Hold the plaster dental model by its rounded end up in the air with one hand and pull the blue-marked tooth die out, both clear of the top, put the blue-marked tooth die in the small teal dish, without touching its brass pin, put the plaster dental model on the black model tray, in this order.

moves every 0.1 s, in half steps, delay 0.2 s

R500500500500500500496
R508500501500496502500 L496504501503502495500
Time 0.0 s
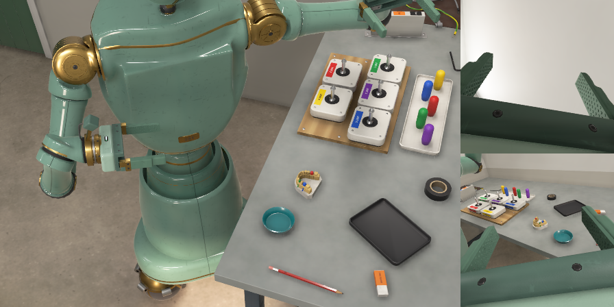C546 R450728475598509519520487403110e373783499 L582679500533513406595496532110e584729591

R522502498499492504489 L491510497511504490500
R539504494495484509500 L485520494520506485500
R553508491494478513491 L479530493529508477500
R565510489494472515500 L474538492534510470500
R573512488495470517491e550452433 L470542491537512468500
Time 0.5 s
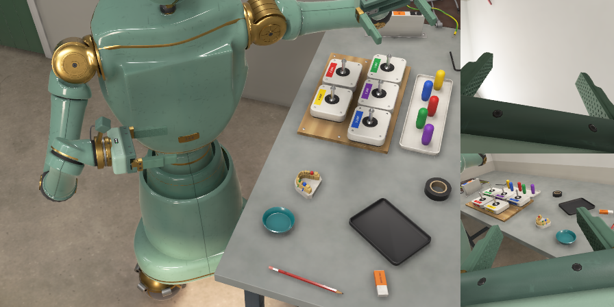C546 R457729474595515528530486406089e375780493 L579683499531520407595484528110e584727591

R577514487493468517500e558448436 L468546491539514467500
R577518487493468517491e561442441 L468548493542516469500
R575520488495468517500e562438447 L468548493540518469500
R573522488495468517490e568434454 L467550495538522471500
R575524486495468517500 L465552496540524471500
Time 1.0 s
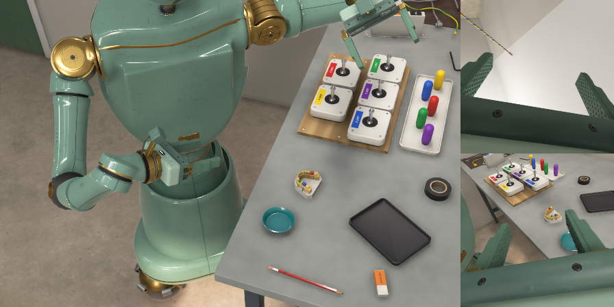C546 R480734470576533556562489422071e392762473 L570696496529546416585447500110e585716589

R575526486494468515492 L465554498540526471500
R571528486494470515500 L465556498539528475500
R569528487494470513497 L465556500537530476500
R557522489496476511500 L464558502537530478500
R541516493495484509500 L464560502535532480500
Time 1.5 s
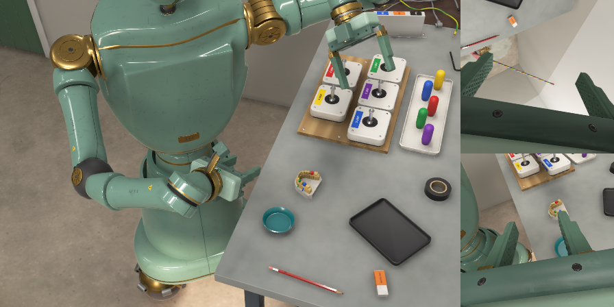C546 R498740467552544573582497443050e410745466 L562710495524566429566435462110e585708587

R524508496497490505500 L462562500535534480500
L460562503534536482500
R502500500 L460564505534538484500
L460564505534540486500e498474466
L460568505533540489500e497476460
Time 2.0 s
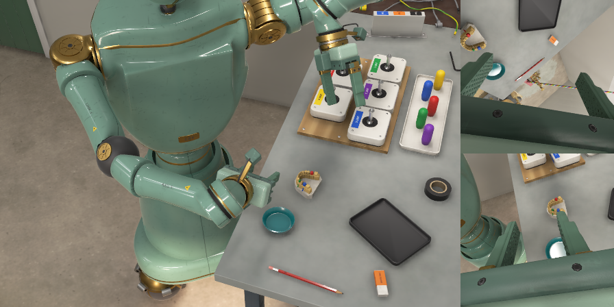C546 R505744466541548578588500453050e426730467 L551728495519583447534444424110e585699580

L460568505531540491500e495476454
L459570507531542493500
L457572509532544495500
L457574509530544497500
L457574509528544499500
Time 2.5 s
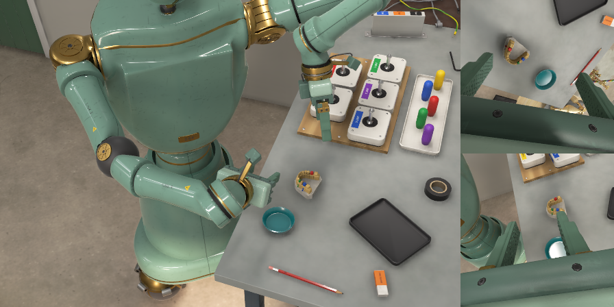C546 R506744466541548577588500453050e426730467 L540747497511595470495470405110e583691568

L459572511529542501500e489502433
L461568508525540502500
L467556507521534503500
L477538506514524502500
L487522504509514503500
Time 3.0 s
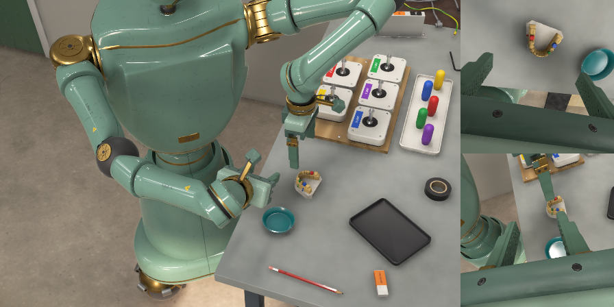C546 R506744465541548577588500453050e426730467 L529767499504600493456496410110e579689549

hold
hold
hold
hold
hold
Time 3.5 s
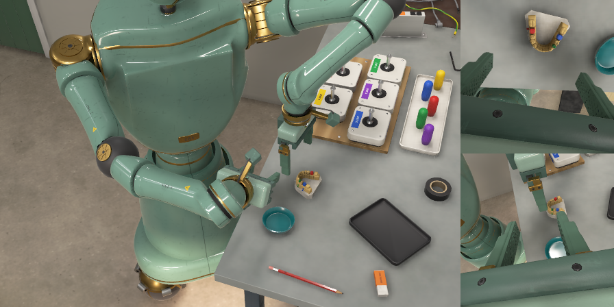C546 R506744466541548577588500453050e426730467 L527771500503600498449500414110e577689543

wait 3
L502510500500500500493
L504526497500500500478
L505542493
L506554489500500500463
L506558489e500532476
L507556493500498500492e500532478
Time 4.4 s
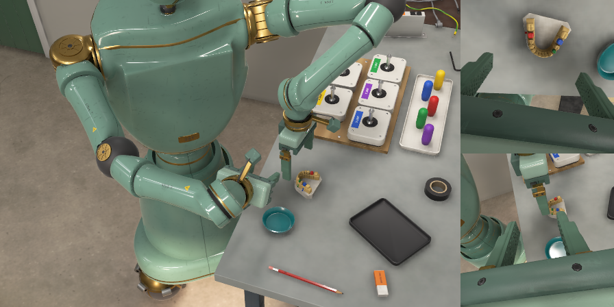C546 R506744466541548577588500453050e426730467 L528777499503600498449500414103e577692541

L504544497e497526482
L500532498e500522488
L498516500e501512496
hold
hold
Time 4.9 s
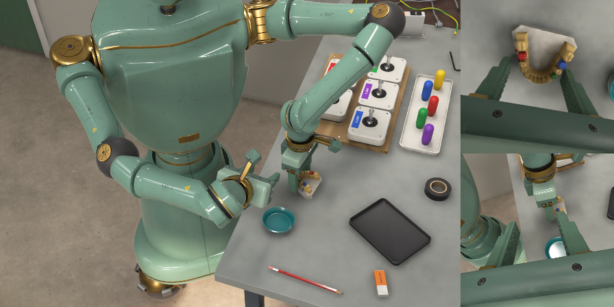C546 R506744466541548577588500453050e426731467 L529791497503600499449501414065e577699535

hold
L500504500498500500497
L500508500
L500508502
L500506500500500500496
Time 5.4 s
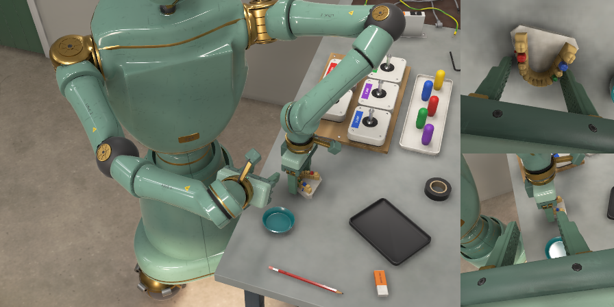C546 R506744465541548577588500453050e426730467 L529792497503600498449500414062e577700535

hold
hold
L500502500500500500497
hold
hold
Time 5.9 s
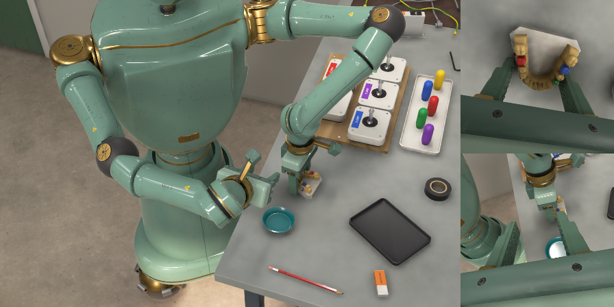C546 R506744466541548577588500453050e426730467 L529793497503600499449500414055e577700535

L500500500498500500460
L500500500498500500460
L500500500500500500490
L500500500500500500490
L500500500498500500490
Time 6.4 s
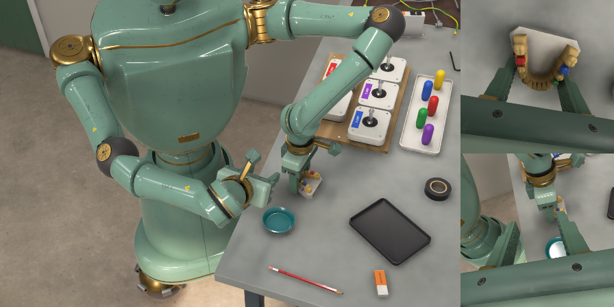C546 R506744466541548577588500453050e426730467 L529793497503600499449500414053e577700535

hold
hold
hold
hold
L498486500
L498468500500502500500
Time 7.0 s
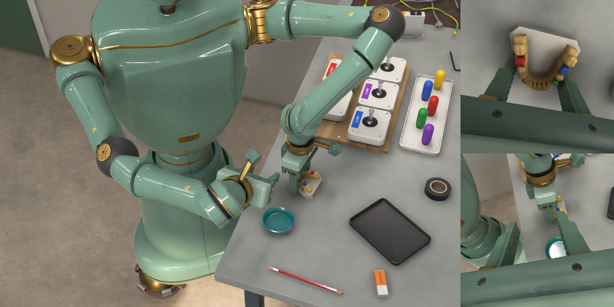C546 R506744465541548577588500453050e426730467 L529793497503600498449500414053e577700535

L498450502500512500500
L497440505500524500500
L493450507500542500500
L489466508502556498500e497478509
L489474508502562498500
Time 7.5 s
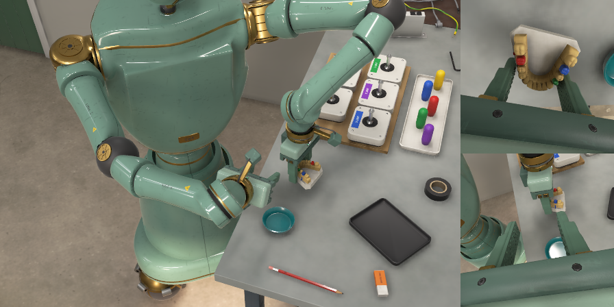C546 R506744466541548577588500453050e426730467 L528782497502600497438499422053e577694539

R500500502500500500497 L491474508500564500500
R502502514 L489474508500564500500
R507508527500500500496 L489476508500564500500
R513514540 L489476508500564500500e497486509
R517516554500500500494 L491476508500562500500e500488510
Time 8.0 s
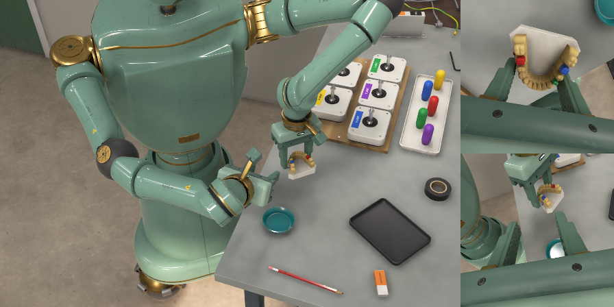C546 R506744468541548577588500453043e426732467 L525775499501600497404500471053e576688541

R521520567 L491478510500558498500e497488507
R522524571500500500495 L493482507500550498500e497488507
R521524565 L494486503500538500500
R520520558 L494490503498526500500
R514514546 L496494503498512500500
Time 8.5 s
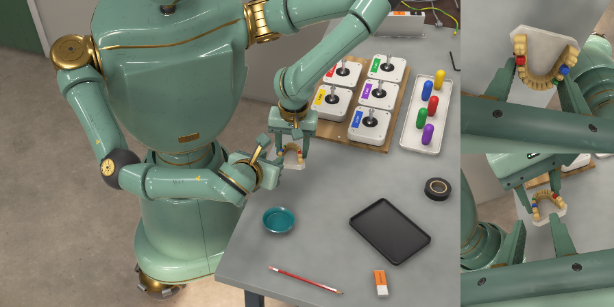C546 R512750484541548577588500453032e425743470 L523770501499600497403500524053e575685544

R509510533e507522517
R505506517
R501502506500500500497
R498498500500500500497
R498498500
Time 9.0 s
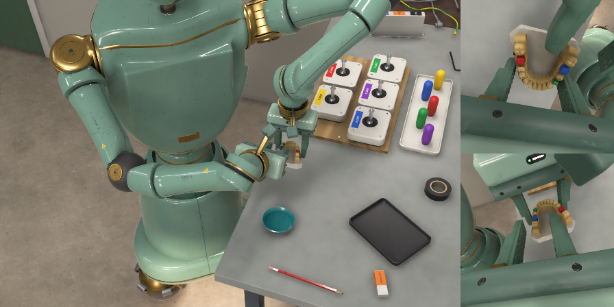C546 R515753493541548577588500453032e427750474 L523769501499600497405500532053e575684544

hold
hold
R506500521498500500493
R512500538496502503488
R512506535
R506514521498500500500
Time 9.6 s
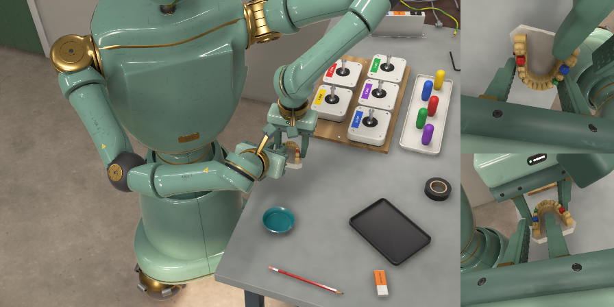C546 R515754494541549577588500453022e427751475 L523769501499600497405500532053e575684544

R502516510
R501512506
hold
hold
hold
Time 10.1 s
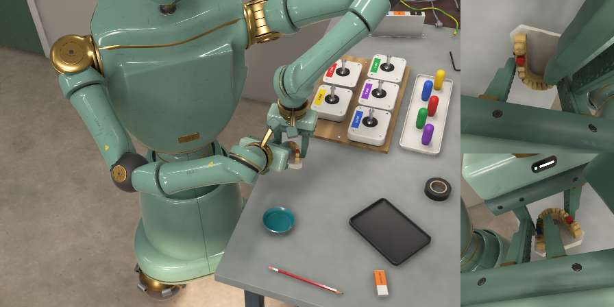C546 R517757499541550576588500452017e428754477 L523769501499600497405500532053e575684544

R500502502
R501504504500500498483
hold
hold
hold
hold
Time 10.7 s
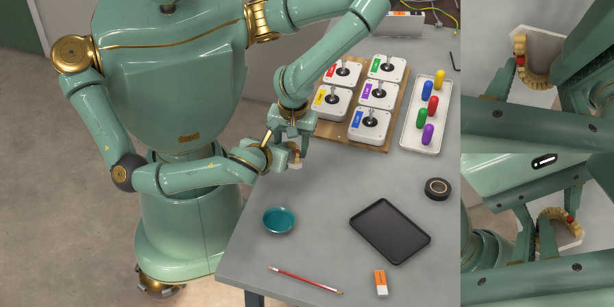C546 R517757500541550576588499452007e428754477 L523769501499600497405500532053e575684544

hold
R500498502
R500494502
R500490502
R501484504
R501480504
R501480504
R500484502
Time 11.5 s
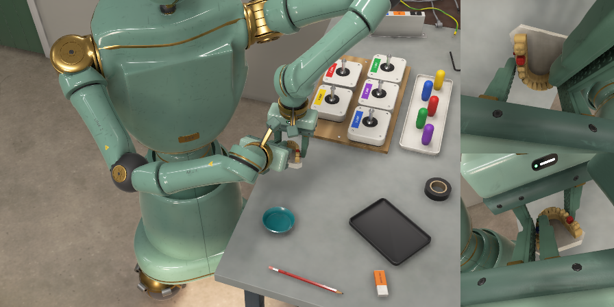C546 R517756500541551576588499452007e428753477 L523768501498600496405500532053e575684545

R498488502
R497494505
R493496507
R487498508
R484498511
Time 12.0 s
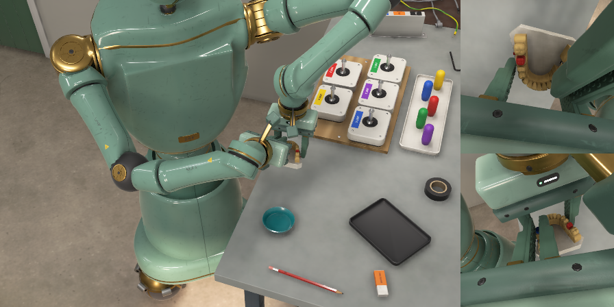C546 R517753500542550576588499452007e428753476 L523769501499600496405500532053e575684544

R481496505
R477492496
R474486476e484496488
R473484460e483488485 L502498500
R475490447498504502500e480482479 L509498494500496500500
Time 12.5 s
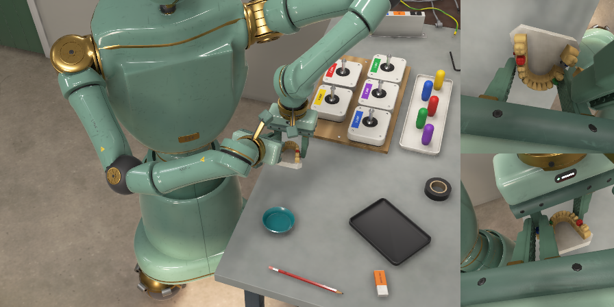C546 R513752500542550576588499452007e425754475 L523769501499600496405500532053e575684544

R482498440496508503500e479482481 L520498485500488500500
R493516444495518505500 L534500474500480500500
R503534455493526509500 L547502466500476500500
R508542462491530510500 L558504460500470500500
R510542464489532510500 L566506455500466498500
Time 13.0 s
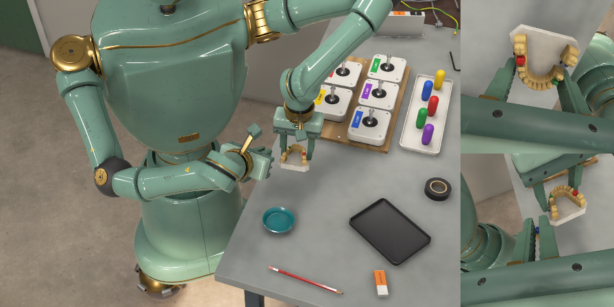C546 R508752485547553570583501444007e418752471 L529769497499600497402500521053e576685546

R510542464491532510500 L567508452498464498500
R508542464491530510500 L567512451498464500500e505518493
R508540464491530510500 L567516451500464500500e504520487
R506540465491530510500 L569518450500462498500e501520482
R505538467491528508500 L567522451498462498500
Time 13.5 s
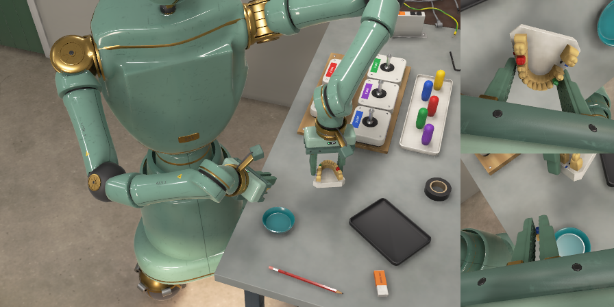C546 R510763476559562552565502424007e415756472 L545772485500600497400499492053e578688545

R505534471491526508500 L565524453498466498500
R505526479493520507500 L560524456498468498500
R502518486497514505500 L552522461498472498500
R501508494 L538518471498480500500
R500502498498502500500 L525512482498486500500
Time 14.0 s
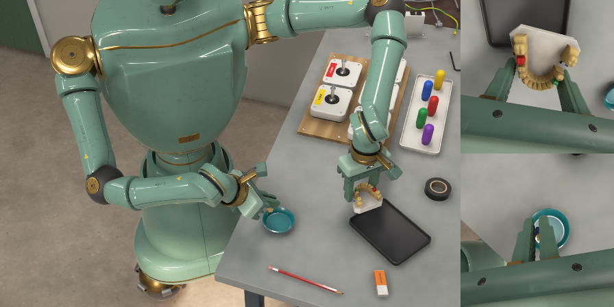C546 R512773467564570532544500410007e412760474 L564779472501600497409500459053e577694539

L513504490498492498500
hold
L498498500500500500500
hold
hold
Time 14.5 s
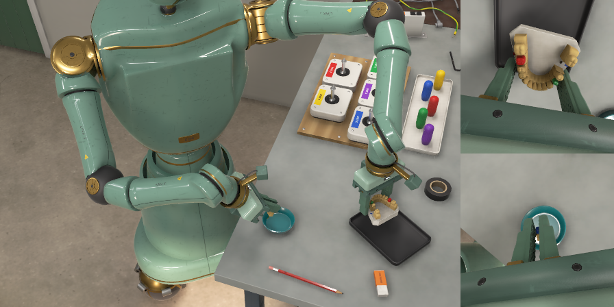C546 R512774466564571529541500409007e412761474 L570782468502600497414500449053e576697535

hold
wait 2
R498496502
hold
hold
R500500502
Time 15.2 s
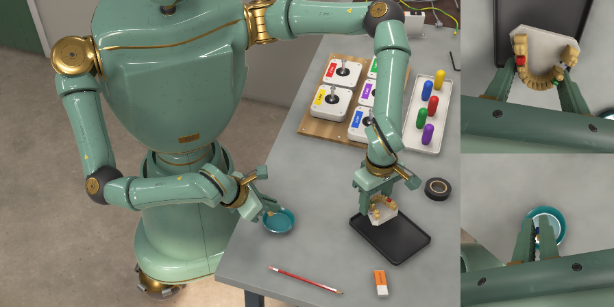C546 R512774466564571529541500409007e412761474 L570782468502600497414500449053e576697535

hold
R500506500
R500518500e502512512
R502528500
R506530501
R509526503
R513518506
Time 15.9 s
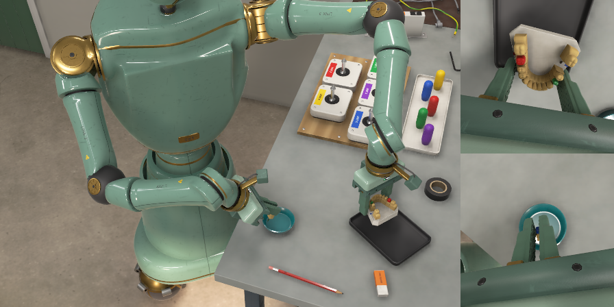C546 R513779466564571529541500409007e413763476 L570782468502600497414500449053e576697535

R513514508
R513516508
R511518506
R509518507
R507514505500500500510
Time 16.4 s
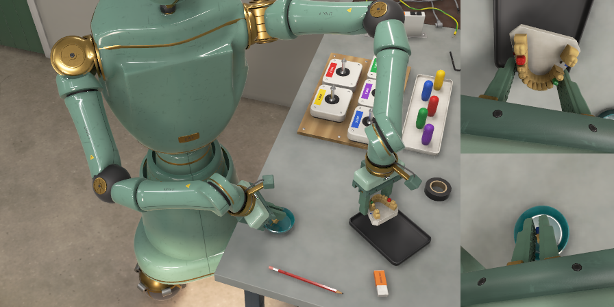C546 R516784467564571529541500409007e415764478 L570782468502600497414500449053e576696535

R503504504500500500509
R500498502
hold
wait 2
R500480500
R500458500500500500508
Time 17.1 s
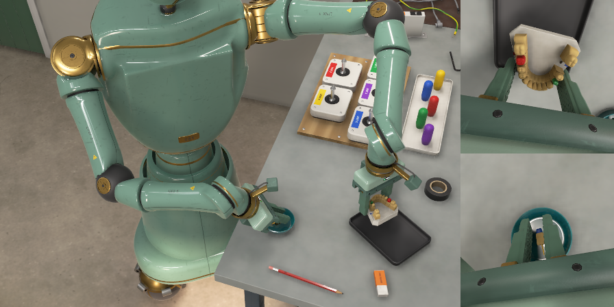C546 R518787468564571529541500409016e416765479 L570782468502600497414500449053e576696535

R496436503500500498500
R491422506497500496526e495480485 L500500502
R469422519492500489500e470502491 L502512502
R445428533489500482527e441524498 L504524501
R435438539488498478500 L504532501
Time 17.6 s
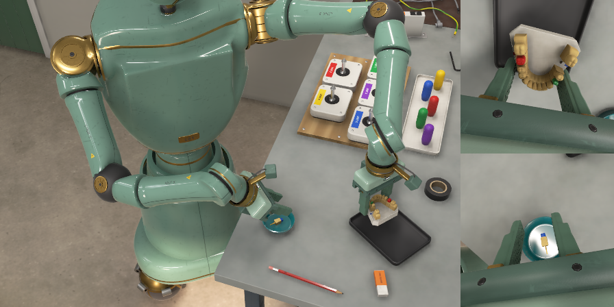C546 R516771469566570528541497409050e414761476 L570783468501600497414500449053e576697535

R437444539488498478512 L507536503
R451458532491500483500 L505530503
R465470524494498487500 L500522502500500500513
R484484513497498492500
R495496505
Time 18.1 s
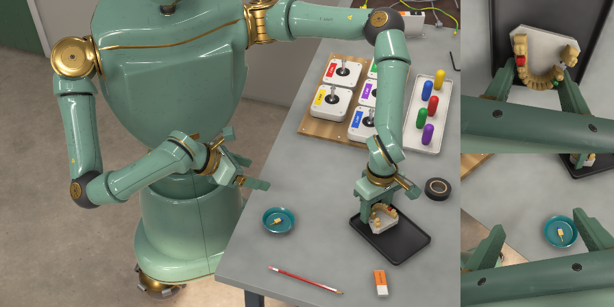C546 R501757478578559520538480410090e399768477 L571792468501600497414500449053e576702533

hold
L500500502
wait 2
L500482502
L500462502500500500504e504488513
L498442502
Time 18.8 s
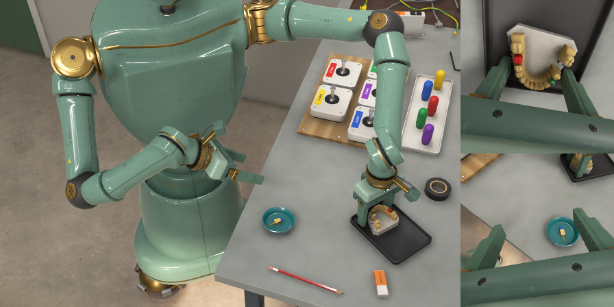C546 R499756479579558520539479410090e398768477 L571792468502600497414500449065e576702533

L497430505498500498509
L489432520489500492500
L480438538479500485506
L473446547473500484500
L472452549473500482506e522494584
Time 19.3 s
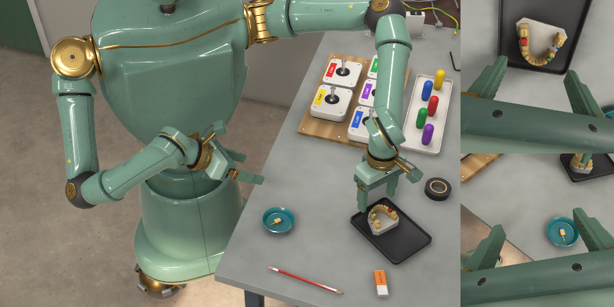C546 R499756478579558521539479410090e398768478 L570777470504600493414500449076e578694540

L473458545473500484500e517500576
L476464540475498486500e513504567
L479470534482498489500
L485480523489500492500
L494490511493500495500
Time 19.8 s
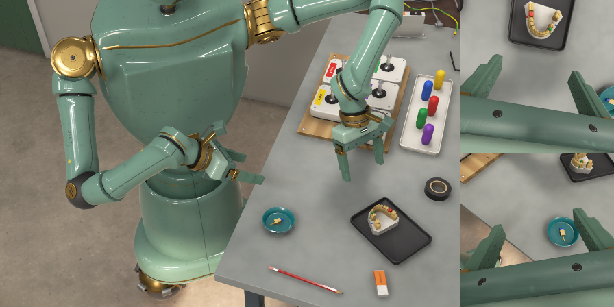C546 R499756479579558521539479410090e398768477 L563765482519593468414500449088e583692562

L499496504498500498503
hold
hold
hold
hold
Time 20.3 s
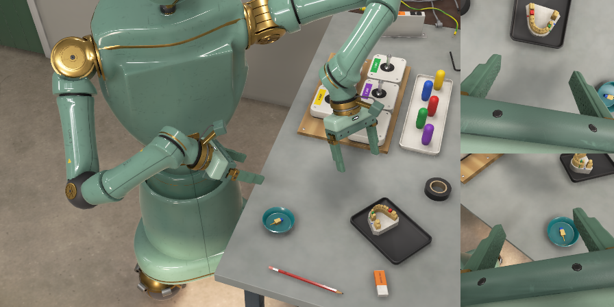C546 R499756479579558520539479410090e398768477 L561762485523590462414500449091e584692566

hold
hold
hold
hold
hold
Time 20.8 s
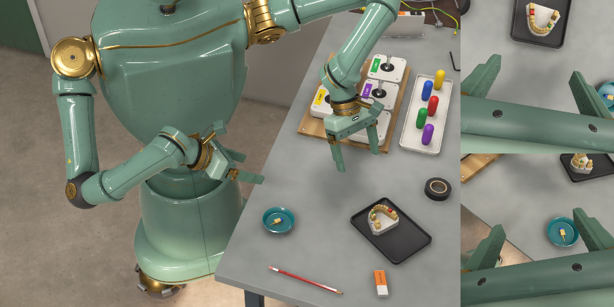C546 R499756479579558520539479410090e398768477 L561762485523590462414500449091e584692566

hold
hold
hold
hold
hold
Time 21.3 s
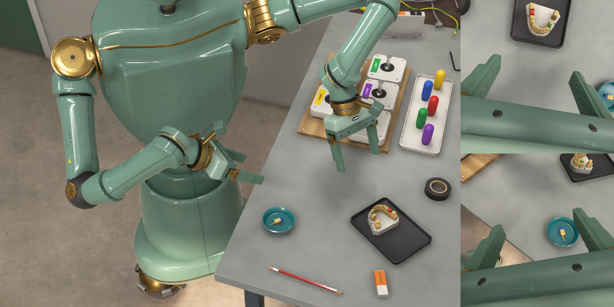C546 R499756479579558520539479410090e398768477 L561762485523590462414500449091e584692566

done
